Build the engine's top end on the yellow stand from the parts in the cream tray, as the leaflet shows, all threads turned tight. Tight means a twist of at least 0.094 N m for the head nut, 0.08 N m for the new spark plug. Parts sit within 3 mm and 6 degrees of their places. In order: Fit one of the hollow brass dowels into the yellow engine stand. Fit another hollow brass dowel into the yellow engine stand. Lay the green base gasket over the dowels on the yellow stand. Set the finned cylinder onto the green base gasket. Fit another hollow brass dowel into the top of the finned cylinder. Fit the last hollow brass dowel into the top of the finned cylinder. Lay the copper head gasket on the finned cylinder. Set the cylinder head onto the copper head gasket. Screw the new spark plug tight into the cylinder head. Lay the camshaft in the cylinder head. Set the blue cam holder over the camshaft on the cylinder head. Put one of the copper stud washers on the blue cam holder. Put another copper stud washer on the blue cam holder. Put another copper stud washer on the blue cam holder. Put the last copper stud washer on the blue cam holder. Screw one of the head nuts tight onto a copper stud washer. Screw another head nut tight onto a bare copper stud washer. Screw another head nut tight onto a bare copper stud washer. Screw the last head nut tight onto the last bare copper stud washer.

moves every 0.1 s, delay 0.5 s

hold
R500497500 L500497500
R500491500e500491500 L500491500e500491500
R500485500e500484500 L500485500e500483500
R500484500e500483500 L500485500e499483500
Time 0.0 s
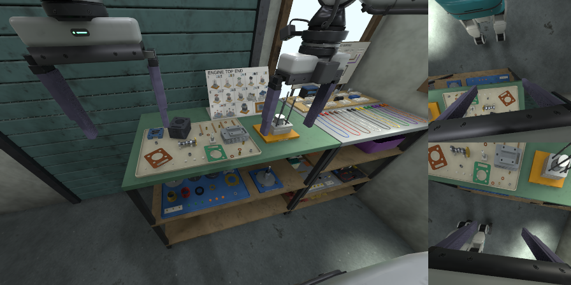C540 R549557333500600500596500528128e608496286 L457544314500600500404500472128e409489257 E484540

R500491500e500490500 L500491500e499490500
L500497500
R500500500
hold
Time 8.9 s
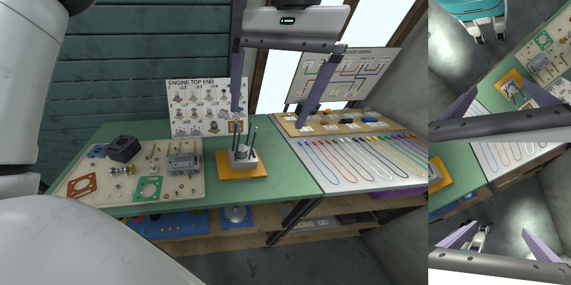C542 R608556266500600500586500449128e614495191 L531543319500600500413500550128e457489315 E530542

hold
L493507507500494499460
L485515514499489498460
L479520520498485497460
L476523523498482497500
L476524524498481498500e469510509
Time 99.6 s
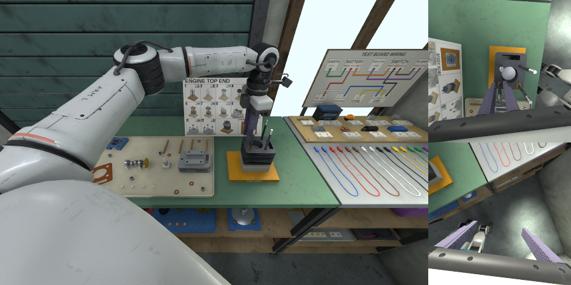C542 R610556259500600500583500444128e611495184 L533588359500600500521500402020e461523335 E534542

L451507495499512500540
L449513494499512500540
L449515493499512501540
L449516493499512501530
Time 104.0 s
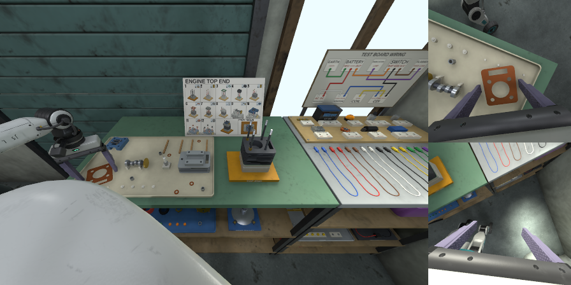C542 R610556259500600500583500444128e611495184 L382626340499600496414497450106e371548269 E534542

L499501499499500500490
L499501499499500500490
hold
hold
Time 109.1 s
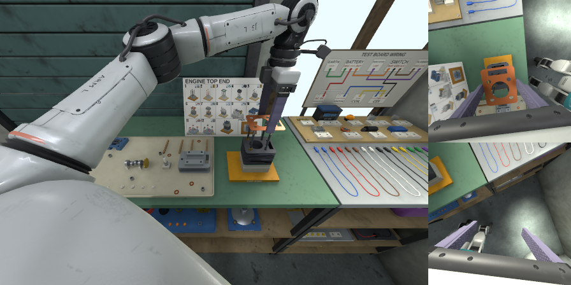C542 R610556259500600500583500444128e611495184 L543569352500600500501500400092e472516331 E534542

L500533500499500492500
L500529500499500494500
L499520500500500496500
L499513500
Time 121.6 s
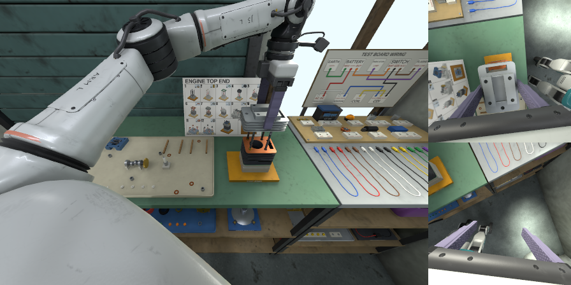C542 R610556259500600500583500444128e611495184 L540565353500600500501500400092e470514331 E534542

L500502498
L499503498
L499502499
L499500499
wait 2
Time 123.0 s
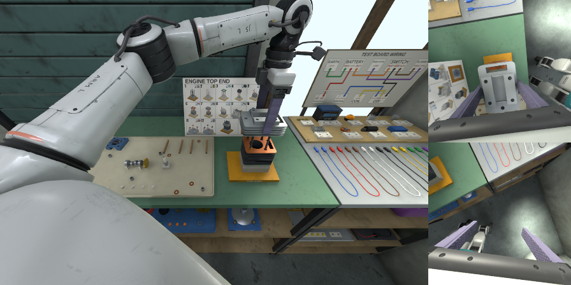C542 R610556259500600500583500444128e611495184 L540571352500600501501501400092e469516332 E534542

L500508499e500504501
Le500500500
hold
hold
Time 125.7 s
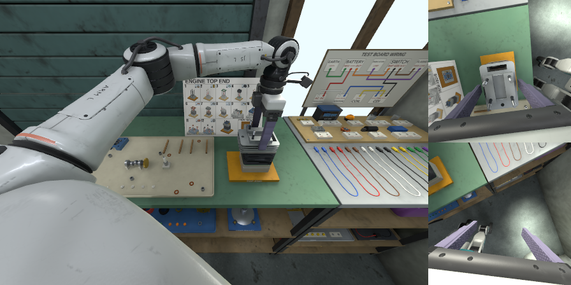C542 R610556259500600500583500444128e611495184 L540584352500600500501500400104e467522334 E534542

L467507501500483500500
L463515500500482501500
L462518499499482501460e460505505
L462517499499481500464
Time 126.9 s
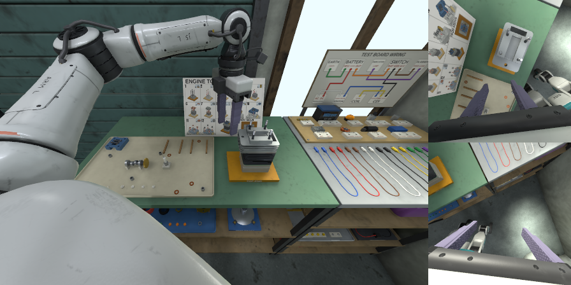C542 R610556259500600500583500444128e611495184 L509575352500600501551501414064e436518335 E534542

L462517500500481501500
L462518500499482501500
L462518500499482500500
L462517500500481500500
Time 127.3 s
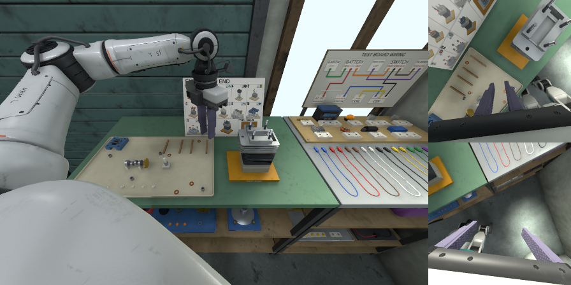C542 R610556259500600500583500444128e611495184 L492583352500600501573500432029e420523332 E534542

L462517500500481500500
L463517500500482501500
L465517499500482501500
L469517499500483500500
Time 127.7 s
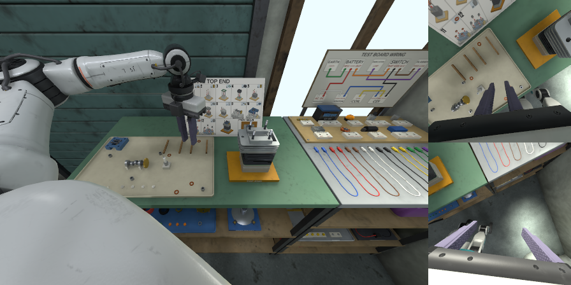C542 R610556259500600500583500444128e611495184 L478589352500600501588500453029e405529325 E534542

L478518500500489500500
L488518500
L495511501500499501500
hold
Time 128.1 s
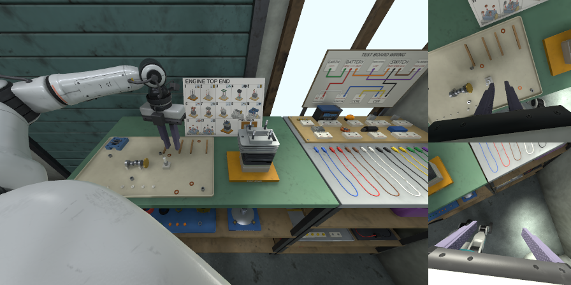C542 R610556259500600500583500444128e611495184 L459598352500600500599500483029e393536316 E534542

hold
hold
hold
L500500500
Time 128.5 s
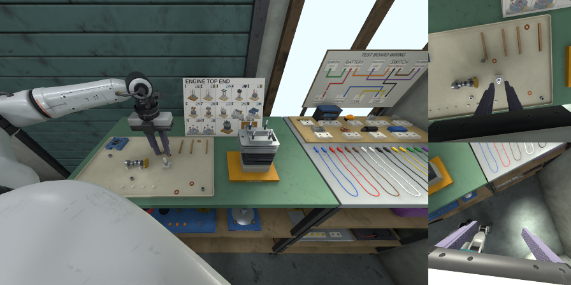C542 R610556259500600500583500444128e611495184 L449606352500600500600500500029e387539309 E534542

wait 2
L500509500
L500518499
L501523500
L501523500500500499500
L500519500
L500513500
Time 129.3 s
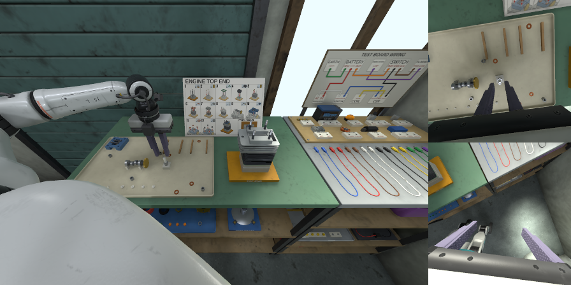C542 R610556259500600500583500444128e611495184 L448607352500600500600500500029e387539309 E534542

L500507500
hold
hold
L500499500500500500471
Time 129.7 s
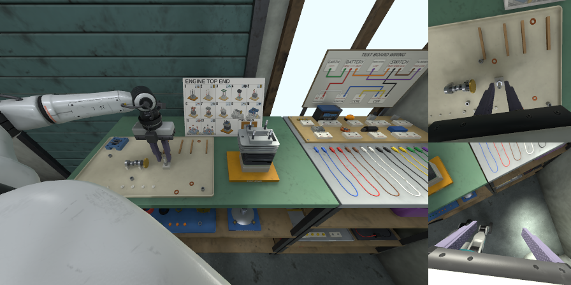C542 R610556259500600500583500444128e611495184 L448616351500600500600500500029e387539309 E534542

hold
hold
hold
hold
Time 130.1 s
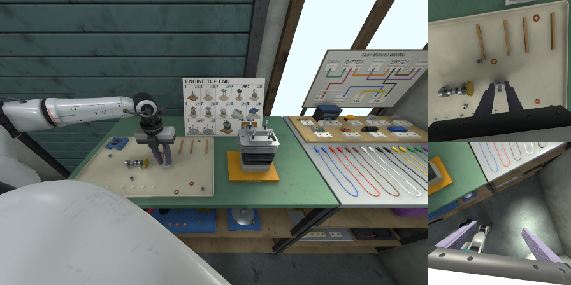C542 R610556259500600500583500444128e611495184 L448620351500600500600500501029e387540309 E534542

hold
hold
hold
L500488500
L501476500
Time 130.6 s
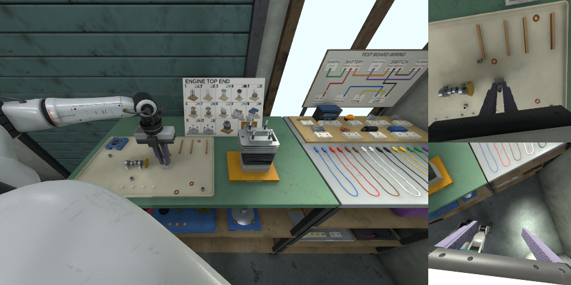C542 R610556259500600500583500444128e611495184 L448620352500600500600500501015e387540309 E534542

L506468500500498500500
L512466500500495500500
L522470500500489500500
L530476500499484500500e520488520
L534480501499482501500e524484523
L535481501500481500500
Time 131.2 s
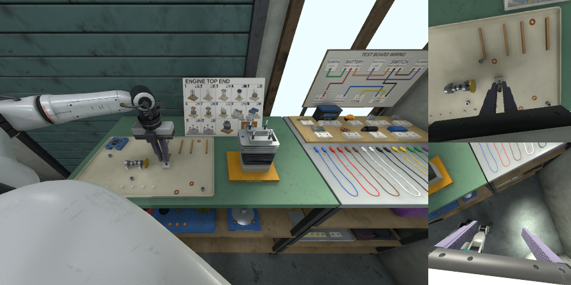C542 R610556259500600500583500444128e611495184 L449613352501600500600499501015e387539309 E534542

L536481500500481500500
L536481500500481500500
L536482500500481500500
L536481500500482499500
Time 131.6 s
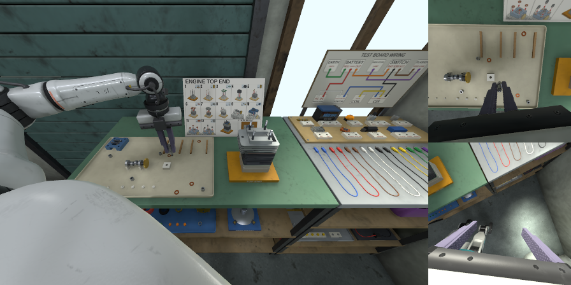C542 R610556259500600500583500444128e611495184 L459601352500600500598500520015e392537315 E534542

L536481500500482499500
L536481501500481500500
L536482501500481500500e532483510
L536481500500482499500
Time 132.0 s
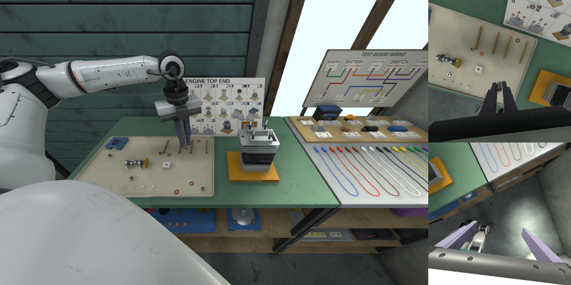C542 R610556259500600500583500444128e611495184 L475592352499600500588501547015e404529324 E534542

L535481500501482499500
L536481500501481500500
L536481501500481500500
L536481500500482500500
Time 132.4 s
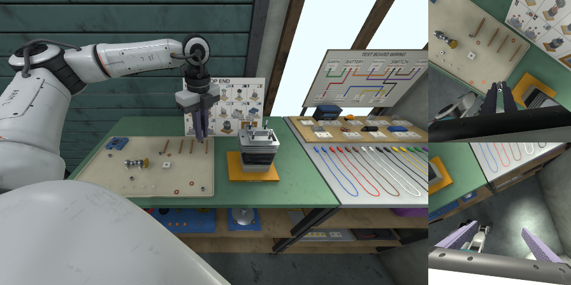C542 R610556259500600500583500444128e611495184 L489584352500600500574501567015e418523331 E534542

L535482500500482499500
L533485500500482499500
L528495501501485500500
L521506501501490500500
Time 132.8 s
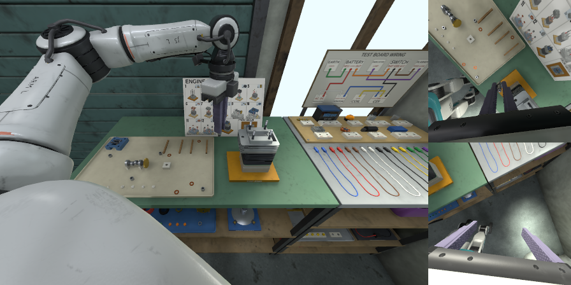C542 R610556259500600500583500444128e611495184 L507575352500600500549500587015e433517334 E534542

L511516501500495499500
L503520500
L499514500500500500500
hold
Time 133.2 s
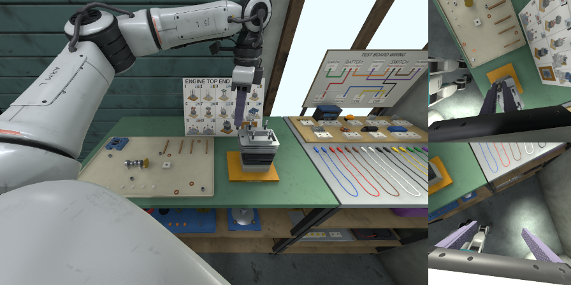C542 R610556259500600500583500444128e611495184 L522568352500600500523500597015e448512333 E534542

hold
hold
L500500500
hold
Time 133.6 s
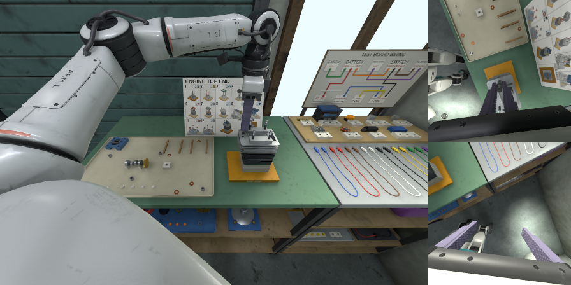C542 R610556259500600500583500444128e611495184 L526575352500600500517500599015e453514334 E534542

hold
L500504500
L500507500
L500508500
L500507500
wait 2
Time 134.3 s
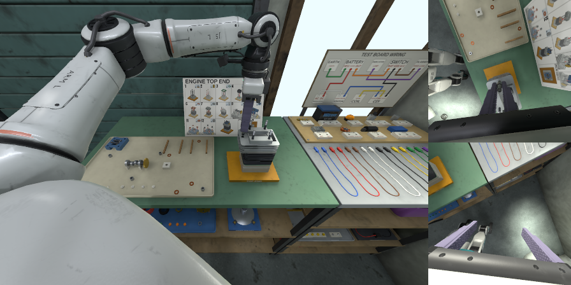C542 R610556259500600500583500444128e611495184 L526575352500600500517500599015e453514334 E534542

hold
L500502500
L500504500500503500500
L500503500500522500500
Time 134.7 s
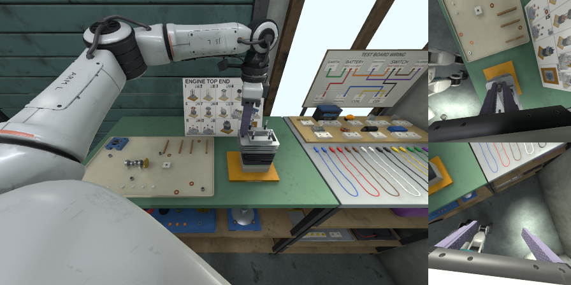C542 R610556259500600500583500444128e611495184 L526578352500600500517500599015e453515334 E534542

L500501500500543500500e499501500
L500501500500552500500
L500501500500553500500
L500501500500553500500
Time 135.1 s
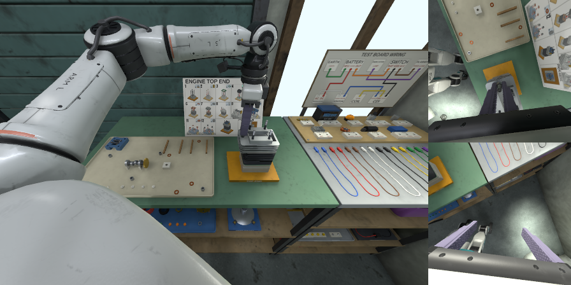C542 R610556259500600500583500444128e611495184 L526579352500600500517500598015e453516335 E534542

L500501500500553500500
L500501500500553500500
L500501500500553500500
L500501500500553500500
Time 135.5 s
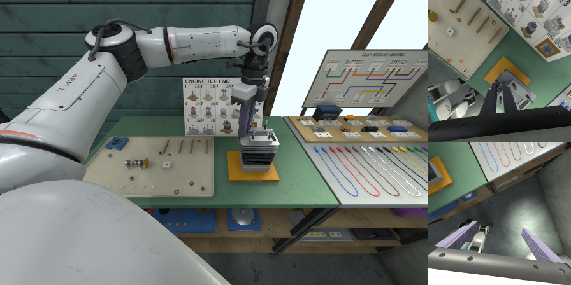C542 R610556259500600500583500444128e611495184 L526579352500600500572500569015e453516335 E534542

L500501501500553500500
L500501501500553500500
L500501501500553500500e499501500
L500501501500553500500
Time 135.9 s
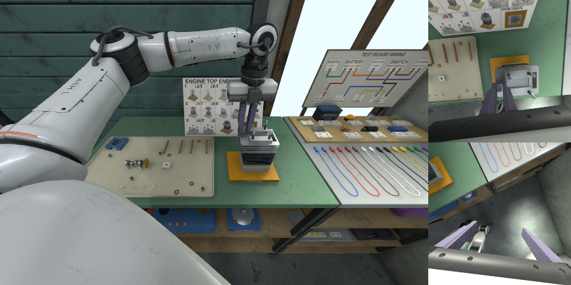C542 R610556259500600500583500444128e611495184 L526579352500600500600500496015e453519336 E534542

L500501501500553500500
L500501500500553500500
L500501500500553500500
L500501501500554500500
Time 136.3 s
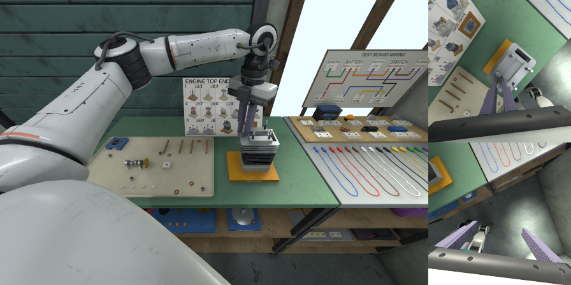C542 R610556259500600500583500444128e611495184 L526579352500600500573500432015e453521336 E534542

L500501501500554500500
L500501501500553500500
L500501500500553500500
L500501500500553500500e499500500
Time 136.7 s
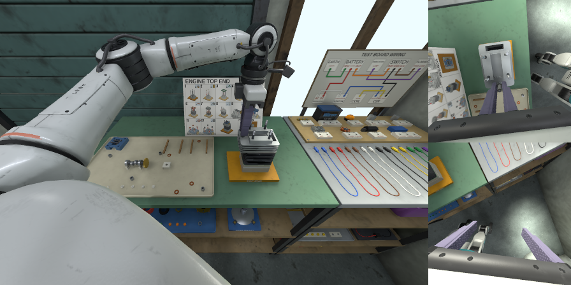C542 R610556259500600500583500444128e611495184 L526579352500600500492500400015e454522336 E534542

L500501500500553500500
L500501500500553500500
L500501500500553500500
L500501500500553500500
